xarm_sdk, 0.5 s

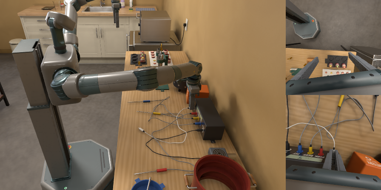R 763 -285 56, 8 -2 -100, 21 98 0, 11. L 442 574 342, 0 0 -100, 0 100 0, 128. Base. Camera 230 -1222 814, 20 81 -55, 97 -23 1
right.set_servo_cartesian([763.2, -285.2, 55.9, -180.0, 4.6, 168.1])
right.set_gripper_position(73)
left.set_servo_cartesian([442.0, 574.3, 342.0, -179.9, 0.0, -180.0])
left.set_gripper_position(850)
base.move(0.0, 0.0, 0.0)

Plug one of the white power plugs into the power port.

right.set_servo_cartesian([762.8, -284.5, 55.6, -180.1, 5.9, 168.0])
right.set_gripper_position(1)
left.set_servo_cartesian([444.7, 573.8, 341.2, -180.0, -0.1, -180.0])
base.move(0.4, -0.1, 0.0)
